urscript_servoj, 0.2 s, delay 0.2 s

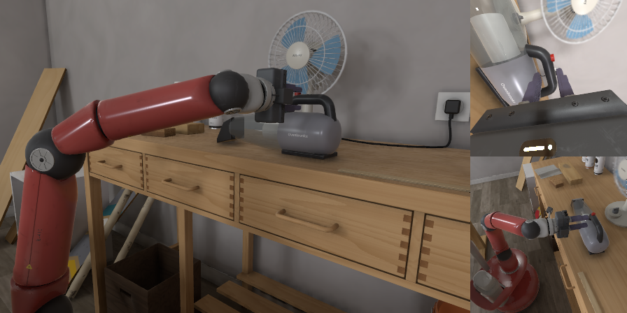R joints 117 6 23 71 71 49 20, 160 -564 999, 66 -75 -5, 4 -3 100, 31. Torso joints 83. Camera -578 -360 1004, 98 -8 -19, -8 -100 1
servoj([2.0387, 0.1017, 0.4003, 1.2377, 1.2443, 0.8479, 0.3506])
rq_move(184)
set_torso([0.083])

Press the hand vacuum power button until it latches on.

servoj([2.0419, 0.0981, 0.3969, 1.2407, 1.2457, 0.8557, 0.3507])
